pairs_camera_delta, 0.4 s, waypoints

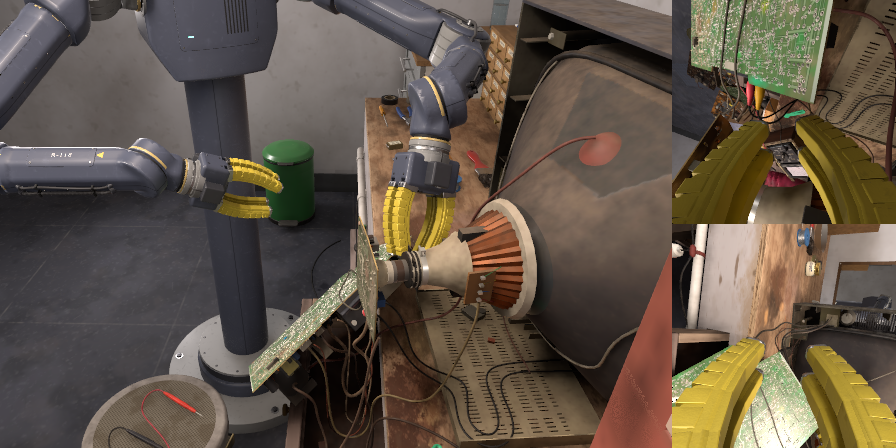R -125 -56 1047, 86 17 49, 42 -79 -45, 36. L 116 48 828, -16 99 3, 91 14 40, 23. Camera 685, 0 -84 -54

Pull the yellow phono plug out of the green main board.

R: position x=+17 y=+26 z=+27 rotation rx=+8.7 ry=+14.9 rz=-1.8 grip=-1 | L: position x=-3 y=+18 z=-2 rotation rx=-2.6 ry=+2.1 rz=-0.5 grip=-1
